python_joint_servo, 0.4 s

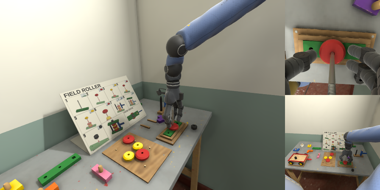R joints 121 14 -125 112 -55 19 -126, 680 19 70, 0 1 -100, 64 -77 0, 56, tips 0 -41 176, 15 38 178, -15 38 177. Torso joints 569. Base. Camera 124 276 423, 93 -19 -32, -22 -97 -7
arm.servo_j([2.119, 0.244, -2.176, 1.949, -0.954, 0.325, -2.194])
arm.gripper.move(0.056)
arm.move_thumb(0.000, -0.041, 0.176)
arm.move_index(0.015, 0.038, 0.178)
arm.move_middle(-0.015, 0.038, 0.177)
torso.move(0.569)
base.move(0.000, 0.000, 0.000)

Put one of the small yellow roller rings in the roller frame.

arm.servo_j([2.232, 0.262, -2.130, 1.940, -0.999, 0.463, -2.189])
arm.gripper.move(0.058)
arm.move_index(0.015, 0.040, 0.178)
arm.move_middle(-0.015, 0.040, 0.177)
